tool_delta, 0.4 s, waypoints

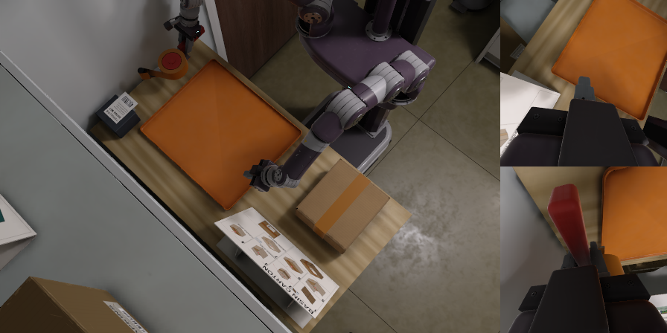R -367 1683 1024, -26 91 -31, 73 -2 -68, 26. L -115 1618 482, -58 77 27, 41 -1 91, 0. Base. Camera 2649, -6 95 30, 100 7 0

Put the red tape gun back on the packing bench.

R499502497500500500474 L498500498501501499501 B503489500
